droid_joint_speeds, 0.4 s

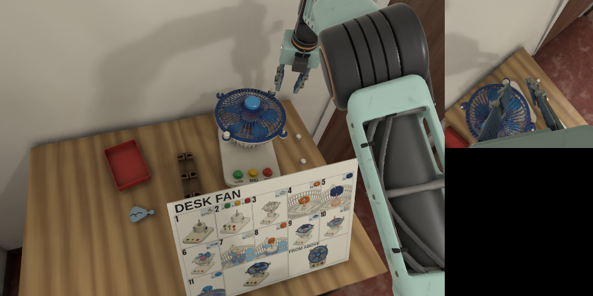R joints -7 58 -30 64 29 51 -2, 723 -111 205, 22 -8 -97, -36 -93 -1, 40. Torso joints 442. Base. Camera 124 242 807, 56 -16 -81, -21 -98 4

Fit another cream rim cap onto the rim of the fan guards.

[0.57, -0.10, 0.59, 0.27, -0.03, -0.23, -1.81, 0.71, -0.001, 0.000, 0.000, 0.000]
